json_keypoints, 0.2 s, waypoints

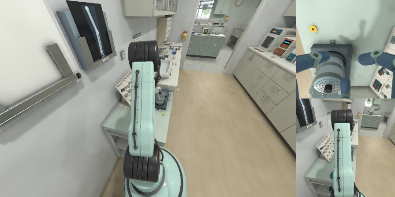R -60 -546 196, 0 -15 -99, 74 -67 11, 51, tips 0 -38 140, 28 16 134, -27 15 133. Base. Head -89 41. Camera -30 126 774, 1 -75 -66, -100 -2 0
{"arm": {"points": [-60.9, -528.1, 314.6, -86.4, -522.5, 192.2, -34.3, -569.9, 199.7], "thumb": [0.0, -37.5, 139.8], "index": [27.6, 15.8, 133.6], "middle": [-26.9, 15.3, 132.9]}, "base": [0.0, 0.0, 0.000], "head": [-1.555, 0.716]}

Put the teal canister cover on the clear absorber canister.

{"arm": {"points": [-46.7, -509.7, 300.9, -68.8, -504.5, 179.2, -23.9, -545.5, 184.6], "thumb": [0.0, -29.5, 137.2], "index": [24.1, 13.8, 131.7], "middle": [-21.9, 12.7, 130.9]}, "base": [-0.2, 0.2, 0.000], "head": [-1.553, 0.716]}
